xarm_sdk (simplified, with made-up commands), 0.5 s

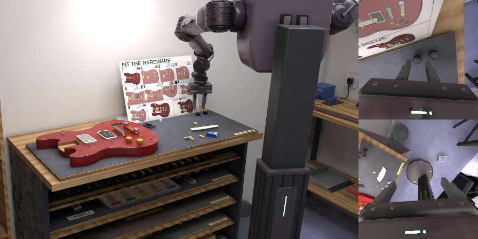R 306 -194 438, 0 1 -100, -51 -86 -1, 110. L 581 138 60, 0 0 -100, 4 -100 0, 35. Base. Camera -1466 696 714, 92 -21 -32, -20 -98 5
right.set_servo_cartesian([305.7, -193.9, 437.9, -179.6, 0.4, -30.9])
right.set_gripper_position(850)
left.set_servo_cartesian([580.7, 137.9, 59.6, 179.7, 0.1, 2.3])
left.set_gripper_position(272)
base.move(0.0, 0.0, 0.0)

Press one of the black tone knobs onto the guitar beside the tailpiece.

right.set_servo_cartesian([305.4, -192.6, 438.2, -179.7, 0.3, -30.9])
left.set_servo_cartesian([580.1, 139.7, 56.8, 179.7, -0.2, 2.3])
